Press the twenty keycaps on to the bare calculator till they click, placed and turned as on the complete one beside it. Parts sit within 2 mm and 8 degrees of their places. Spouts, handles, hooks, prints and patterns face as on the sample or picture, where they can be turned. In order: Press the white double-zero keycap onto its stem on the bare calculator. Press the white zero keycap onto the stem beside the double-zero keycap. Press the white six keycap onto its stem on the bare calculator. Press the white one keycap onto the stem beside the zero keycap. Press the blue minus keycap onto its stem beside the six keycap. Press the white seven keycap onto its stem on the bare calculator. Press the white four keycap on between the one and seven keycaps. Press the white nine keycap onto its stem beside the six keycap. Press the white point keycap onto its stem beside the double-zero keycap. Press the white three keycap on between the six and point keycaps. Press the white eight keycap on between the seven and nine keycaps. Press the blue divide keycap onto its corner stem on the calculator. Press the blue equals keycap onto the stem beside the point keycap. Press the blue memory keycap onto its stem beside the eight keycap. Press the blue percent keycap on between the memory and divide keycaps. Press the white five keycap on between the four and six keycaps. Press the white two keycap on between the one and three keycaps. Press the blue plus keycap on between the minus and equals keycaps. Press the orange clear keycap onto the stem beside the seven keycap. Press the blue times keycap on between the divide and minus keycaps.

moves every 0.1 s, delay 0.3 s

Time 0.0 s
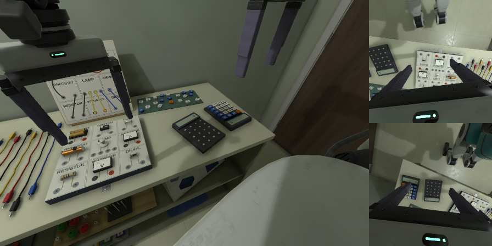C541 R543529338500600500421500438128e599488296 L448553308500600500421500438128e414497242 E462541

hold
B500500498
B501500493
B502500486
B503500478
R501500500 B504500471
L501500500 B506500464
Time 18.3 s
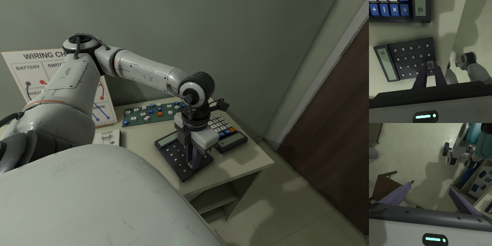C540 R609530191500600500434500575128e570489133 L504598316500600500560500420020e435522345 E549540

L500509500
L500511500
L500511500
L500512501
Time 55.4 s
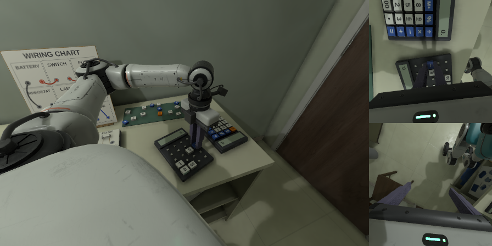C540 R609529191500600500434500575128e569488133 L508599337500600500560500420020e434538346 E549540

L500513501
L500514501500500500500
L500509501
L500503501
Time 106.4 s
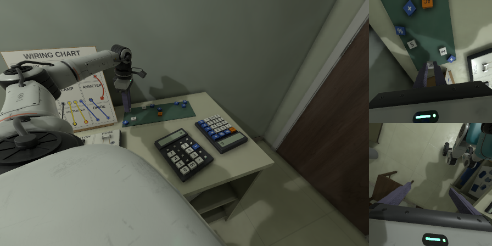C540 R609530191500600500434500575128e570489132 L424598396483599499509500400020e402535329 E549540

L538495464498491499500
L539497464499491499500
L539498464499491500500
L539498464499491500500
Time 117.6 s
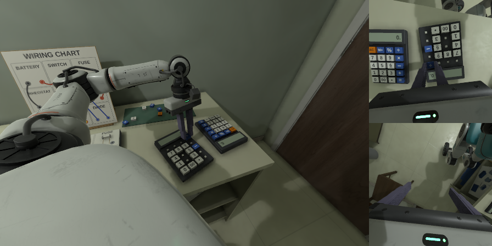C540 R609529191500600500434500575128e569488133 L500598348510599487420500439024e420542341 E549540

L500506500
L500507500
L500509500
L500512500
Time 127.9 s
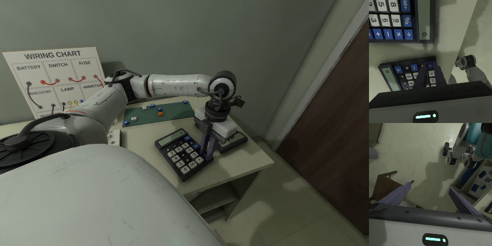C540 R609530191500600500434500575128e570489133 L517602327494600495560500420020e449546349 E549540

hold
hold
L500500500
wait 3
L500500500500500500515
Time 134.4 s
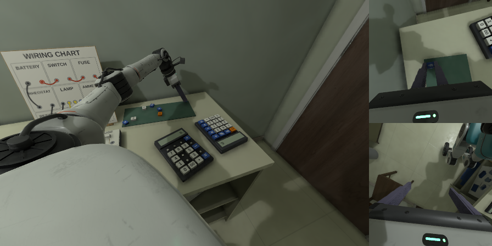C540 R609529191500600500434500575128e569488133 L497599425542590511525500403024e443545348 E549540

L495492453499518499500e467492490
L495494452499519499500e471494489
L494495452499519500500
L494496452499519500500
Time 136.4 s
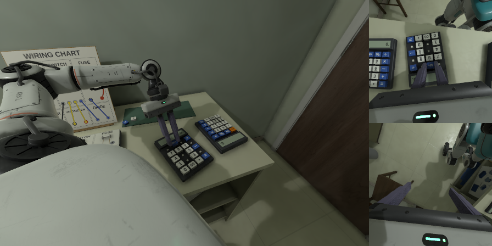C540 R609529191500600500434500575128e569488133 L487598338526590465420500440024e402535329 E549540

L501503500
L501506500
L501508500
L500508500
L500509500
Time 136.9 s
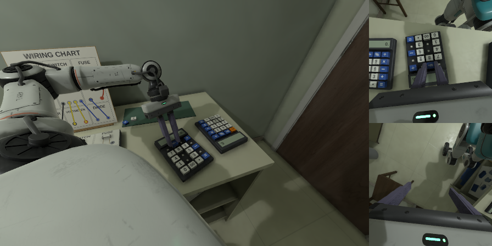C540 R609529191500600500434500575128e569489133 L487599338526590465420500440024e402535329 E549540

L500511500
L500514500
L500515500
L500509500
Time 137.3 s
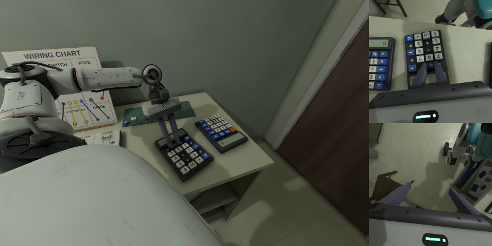C540 R609530191500600500434500575128e570489133 L488601339527590465420500440024e402535330 E549540

L500503500
L500502500
hold
hold
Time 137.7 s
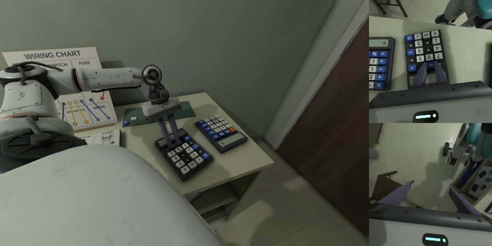C540 R609530191500600500434500575128e569489133 L487601338526590465420500440024e402535330 E549540

hold
L500500500
hold
hold
hold
L500500500500500500510
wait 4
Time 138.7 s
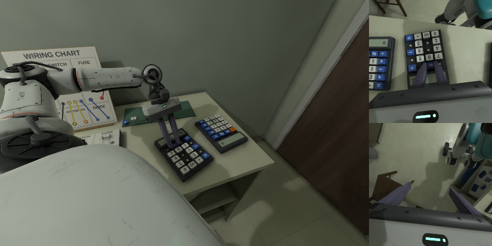C540 R609529191500600500434500575128e569488133 L487601338526590465420500440024e402535329 E549540

hold
L500498500
L500494500
L499489503500499500500
L495486511501496501500
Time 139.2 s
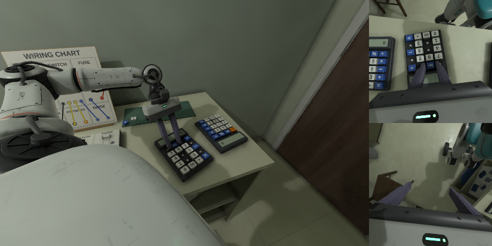C540 R609529191500600500434500575128e569488133 L487601338526590465420500440034e402535329 E549540

L489486523503493502500
L483488535505490504500
L480492543505488505500
L478495547505487506500
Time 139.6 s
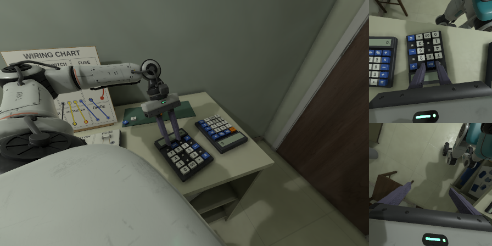C540 R609529191500600500434500575128e569488133 L486596342527591468423500437034e401534328 E549540

L477498548505487507500
L477499549505486507500
L477500549506486507500
L477502549505487507500
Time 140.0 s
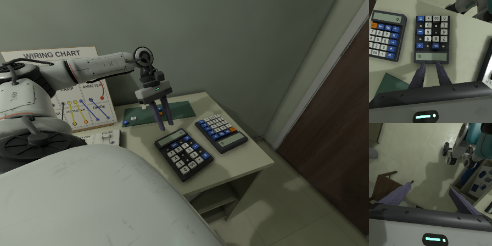C540 R609529191500600500434500575128e569489133 L477592361524595479436500423034e402534329 E549540

L477504549505486507500
L477505549504486508500
L477505549504487508500
L478507548504487508500
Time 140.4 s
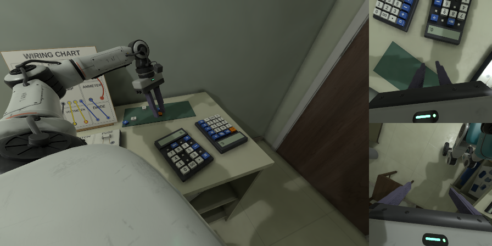C540 R609529191500600500434500575128e569489133 L466593383518598490454499411034e407537333 E549540

L479509546504487508500
L482511541503489507500
L486512532502491506500
L491513521502494504500
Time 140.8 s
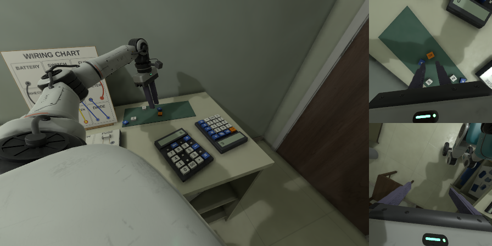C540 R609529191500600500434500575128e569489132 L456595404508600497473499404034e419542341 E549540

L495510512502498503500
L498505505
hold
hold
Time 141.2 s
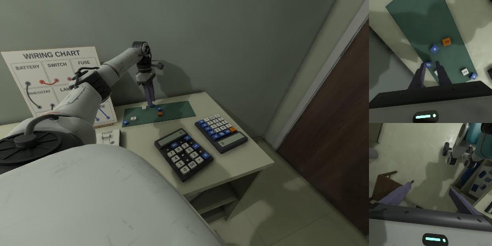C540 R609529191500600500434500575128e569489132 L450601416501600499485499401034e429544345 E549540

L500504501500497500500
L500507501500495500500
L500508500
L500507500
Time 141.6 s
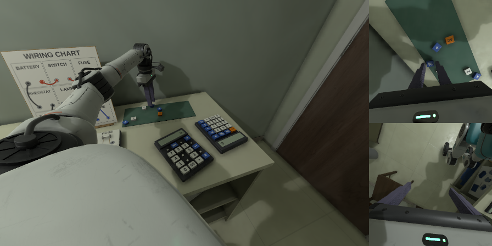C540 R609529191500600500434500575128e569489133 L450601416500600500485500401034e429544345 E549540

hold
hold
hold
L500500500500500500465
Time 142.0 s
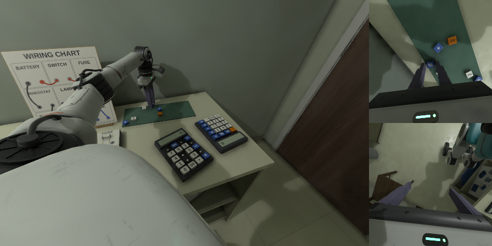C540 R609529191500600500434500575128e569489133 L450604417500600500489500401034e429545345 E549540

hold
hold
hold
hold
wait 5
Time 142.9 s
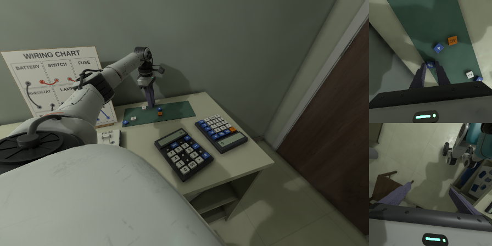C540 R609529191500600500434500575128e569489133 L450605417500600500489500401025e429545345 E549540

L500496500
L500490500
L503485495500501500500
L508483487500503500500
L513484477500507500500
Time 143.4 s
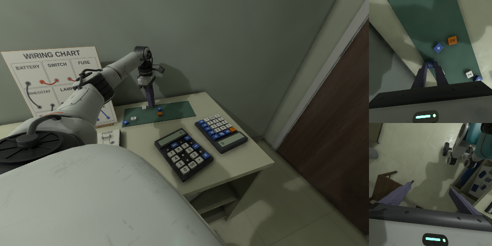C540 R609529191500600500434500575128e569489133 L450603417500600500489500401024e430544345 E549540

L520486467500511500500
L524489459499513499500
L526492455499514499500
L527494454499514499500
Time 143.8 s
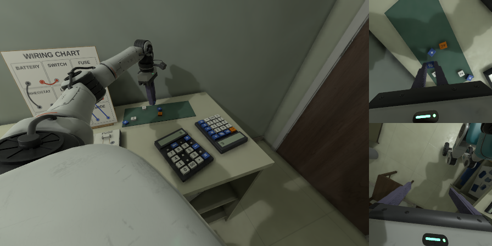C540 R609529191500600500434500575128e569489133 L454596409499600501481501402024e424543343 E549540

L527495454498514500500
L528496455498515500500
L528498455499515499500
L527499454499514499500
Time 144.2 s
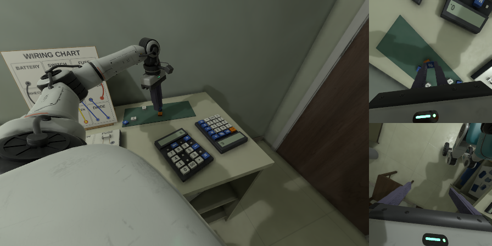C540 R609529191500600500434500575128e569488133 L466593390500600501461501408024e414541338 E549540

L528500454499514500500
L529502455499515500500e508502506
L528504455499515499500e510501506
L526505458499513499500
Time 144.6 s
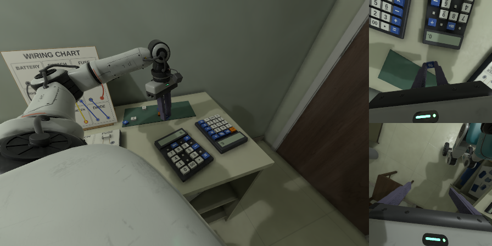C540 R609529191500600500434500575128e570488133 L480592367500600501439501421024e412540337 E549540

L523508463499511500500
L517510472499509500500
L511511483499506500500
L506509491499503499500
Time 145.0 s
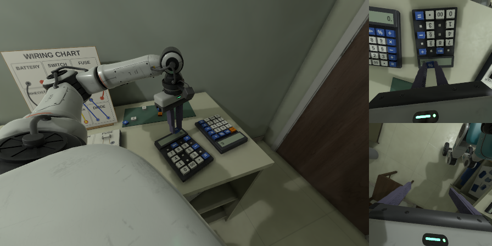C540 R609530191500600500434500575128e569489133 L491594348500600501424500435024e418542340 E549540

hold
hold
hold
L500503500
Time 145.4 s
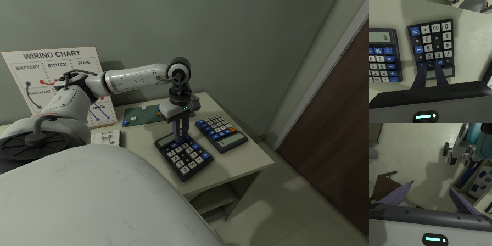C540 R609530191500600500434500575128e569489132 L494598343500600500420500440024e420544341 E549540

L499507500
L499507501
L500504501
L500502500
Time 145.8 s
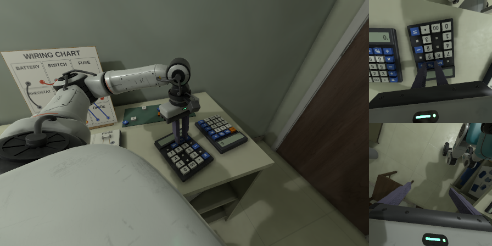C540 R609530191500600500434500575128e569489133 L494599343500600500420500439024e420544341 E549540

hold
hold
L500500500500500500510
L500500500500500500506
hold
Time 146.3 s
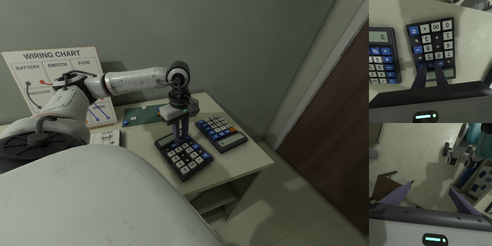C540 R609530191500600500434500575128e569489133 L494601343500600500420500439024e419544341 E549540

hold
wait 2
L500499500
L500496500
L500494500
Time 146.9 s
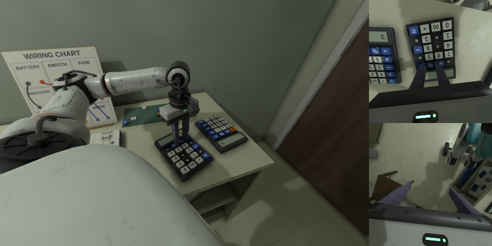C540 R609530191500600500434500575128e569489133 L494601343500600500420500439030e419544341 E549540

hold
hold
hold
L500500500500500500470
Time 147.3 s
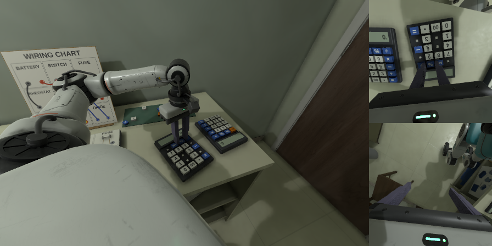C540 R609530191500600500434500575128e569489133 L494599343500600500420500439030e419544341 E549540

hold
hold
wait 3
L500502500
L500505500
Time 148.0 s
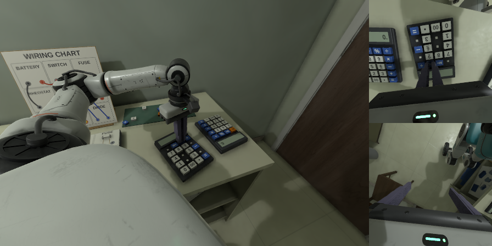C540 R609530191500600500434500575128e569489133 L494599343500600500420500439000e419544341 E549540

L500508499
L500511500
L500513500500500501500
L500515500
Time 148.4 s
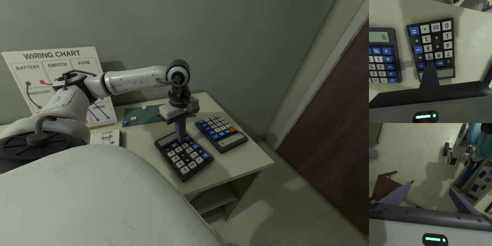C540 R609530191500600500434500575128e569489133 L494600343500600500420500439000e419544341 E549540

hold
L500514500
L500507500
L500495500
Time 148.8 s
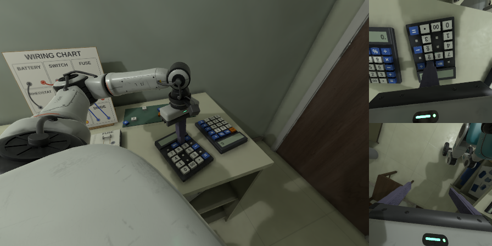C540 R609530191500600500434500575128e570489133 L494601344500600501420501439000e419545341 E549540

L500490500
L500491500
hold
hold
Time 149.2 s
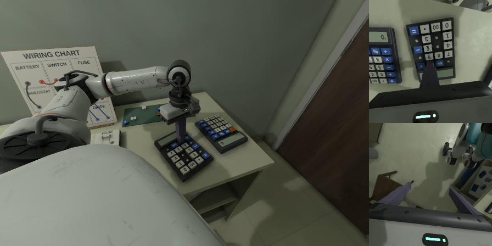C540 R609529191500600500434500575128e569488132 L494598343499600500420500439000e420544341 E549540

hold
L498495503500501500530
L494491508
L487490516500502500500
L481490524500504500500
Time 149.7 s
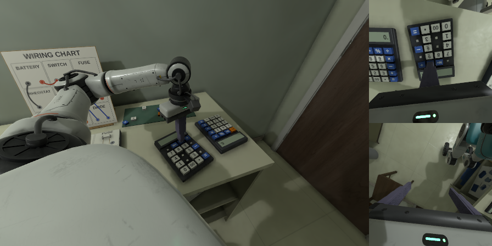C540 R609529191500600500434500575128e569489133 L494598343500600500420500439000e420544341 E549540

L475492532500505500500
L471495536500505500500
L469497538500506500500
L469498539501506500500
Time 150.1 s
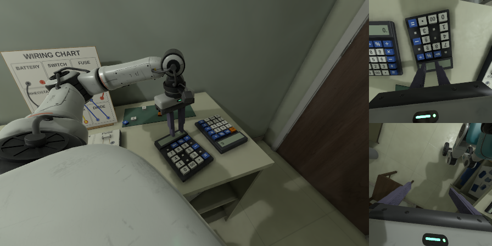C540 R609530191500600500434500575128e569489133 L488593350500600500418500442030e416542339 E549540

L469500539501506500500
L469501539501506500500
L469502539500506500500
L468503539500506501500
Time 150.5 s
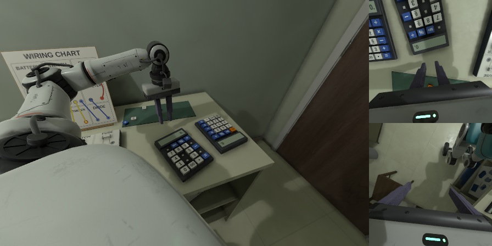C540 R609530191500600500434500575128e569489132 L475592367500600500414500450030e408538334 E549540

L469504539501506501500
L470505539501506500500
L470507538501506500500
L471509537501506501500
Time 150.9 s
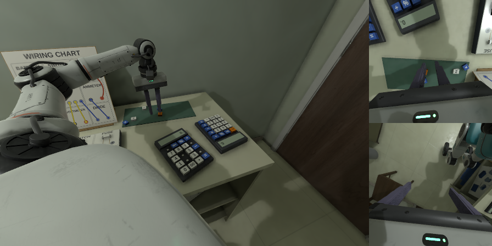C540 R609530191500600500434500575128e569489132 L460593384500600499409500458030e407537333 E549540

L475511533501505501500
L480512528501504501500
L486511519
L493510511502502500500
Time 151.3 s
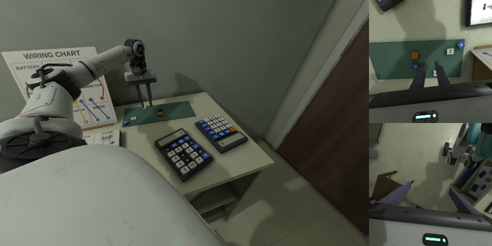C540 R609530191500600500434500575128e570489132 L447596401500600499406500466030e411540336 E549540

L498507505
hold
hold
hold
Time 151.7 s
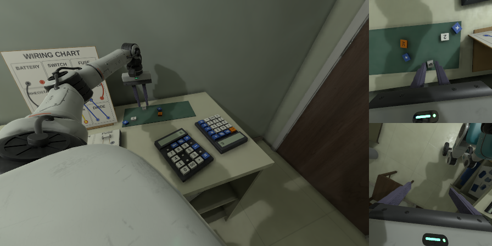C540 R609530191500600500434500575128e569489132 L440601410500600500404500471030e416542339 E549540

L500503500500501501500
L500507500500503500500
L501508501
L500506501
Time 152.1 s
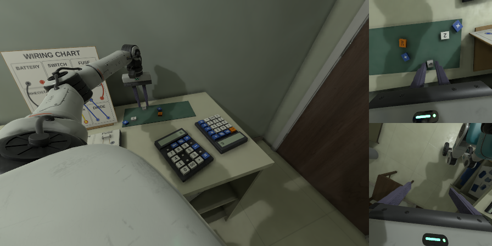C540 R609530191500600500434500575128e569489133 L440601410500600500404500471030e416542339 E549540

L500504500
hold
hold
L500500500500500500470
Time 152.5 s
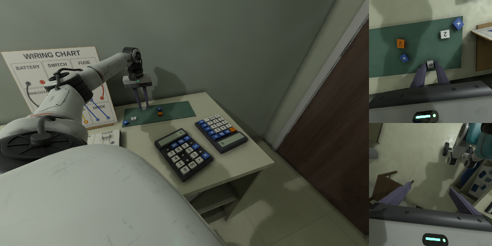C540 R609530191500600500434500575128e569489133 L440604410500600500404500473030e416543339 E549540

hold
hold
hold
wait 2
L500499500
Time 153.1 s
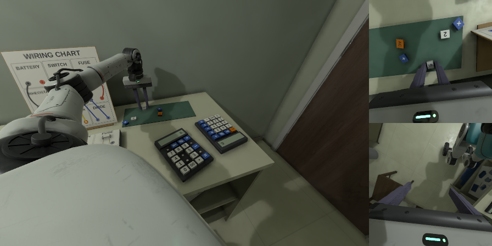C540 R609530191500600500434500575128e569489133 L440605410500600500404500473026e416543339 E549540

L500493500
L501487498500499500500
L506484491500494501500
L512483483500488501500
L520485471499481500500
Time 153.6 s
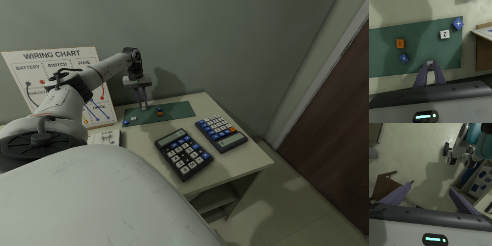C540 R609530191500600500434500575128e569489132 L440603410500600500404500473020e416543339 E549540

L525488462499475499500
L528491457499471499500
L530493455499470499500
L530495455499470499500
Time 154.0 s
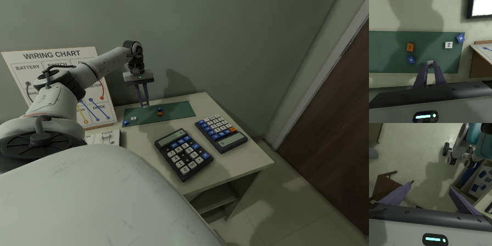C540 R609530191500600500434500575128e569489133 L447596400499600501412499452020e409539335 E549540

L530496455499470499500
L531498455499469499500
L531499455499469499500
L531499455499470499500
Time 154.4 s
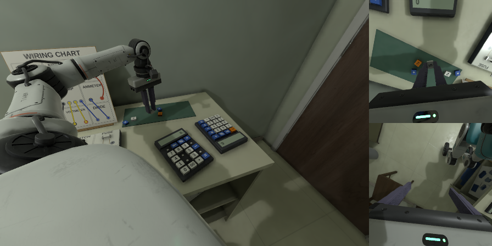C540 R609530191500600500434500575128e569489133 L458593383499600501438500422020e404535331 E549540

L531499455499470499500
L531500455499469499500
L530502456499469500500
Re499500500 L530503456499470500500e522511515
